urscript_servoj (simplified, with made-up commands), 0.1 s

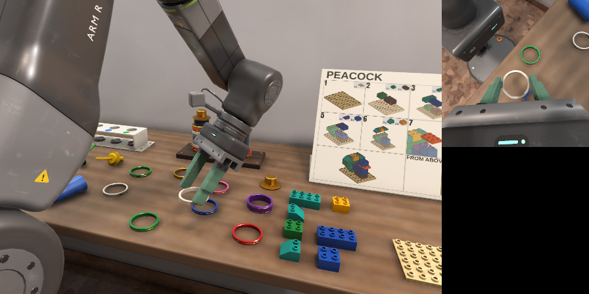R joints 13 37 93 19 81 26, 395 -70 77, -40 41 -82, 73 68 -1, 55. Torso joints 371. Base. Camera -57 -248 344, 90 25 -35, 28 -96 2
servoj([0.2291, 0.6426, 1.6248, 0.3235, 1.4117, 0.4499])
rq_move(128)
set_torso([0.371])
set_base([0.000, 0.000, 0.0000])

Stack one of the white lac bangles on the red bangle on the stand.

servoj([0.2477, 0.6058, 1.5141, 0.3729, 1.5314, 0.5712])
rq_move(139)
